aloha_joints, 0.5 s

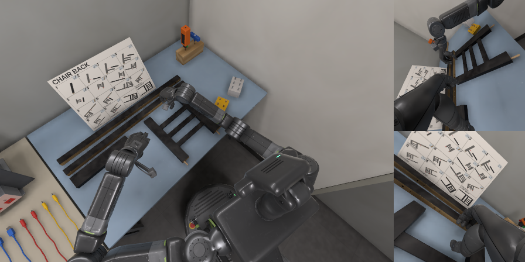R joints 69 -2 -35 66 20 -80 22, 679 5 70, 5 4 -100, 97 24 6, 40, tips 15 19 125, 21 74 126, 4 75 125, -12 75 122, -28 77 109. L joints 89 67 -66 119 84 -68 -8, 479 240 152, 21 15 -97, -57 82 0, 96, tips 15 13 123, 21 -105 124, 4 -106 126, -12 -107 121, -28 -103 103. Torso joints 201. Base. Camera 151 223 930, 33 -28 -90, -54 -84 7
[1.561, 1.177, -1.147, 2.081, 1.474, -1.184, -0.133, 1.00, 0.015, 0.013, 0.123, 0.021, -0.105, 0.124, 0.004, -0.106, 0.126, -0.012, -0.107, 0.121, -0.028, -0.103, 0.103, 1.208, -0.031, -0.609, 1.156, 0.342, -1.401, 0.382, 0.42, 0.015, 0.019, 0.125, 0.021, 0.074, 0.126, 0.004, 0.075, 0.125, -0.012, 0.075, 0.122, -0.028, 0.077, 0.109, 0.201, 0.000, 0.000, 0.000]

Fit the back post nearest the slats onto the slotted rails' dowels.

[1.564, 1.170, -1.148, 2.083, 1.469, -1.189, -0.124, 1.00, 0.015, 0.012, 0.123, 0.021, -0.105, 0.124, 0.004, -0.107, 0.126, -0.012, -0.107, 0.121, -0.028, -0.105, 0.102, 1.205, -0.025, -0.606, 1.163, 0.344, -1.402, 0.380, 0.41, 0.015, 0.019, 0.125, 0.021, 0.074, 0.126, 0.004, 0.075, 0.125, -0.012, 0.075, 0.121, -0.027, 0.077, 0.109, 0.201, 0.007, 0.031, 0.204]
